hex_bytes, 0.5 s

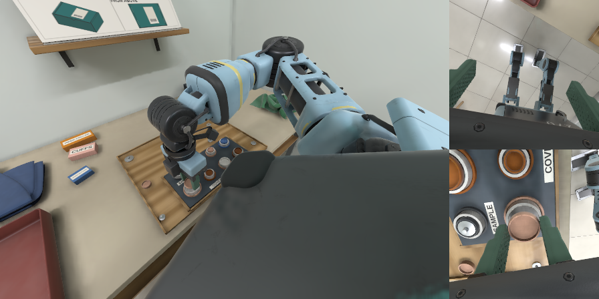R -99 368 240, -1 100 0, 76 1 -65, 37. L -240 116 -82, 0 100 0, 51 0 86, 110. Base. Head -60 45. Camera 436, 0 71 70, 100 0 0

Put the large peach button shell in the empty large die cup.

7FE7FC8D1800800800B22800800800800800800000800800800800800
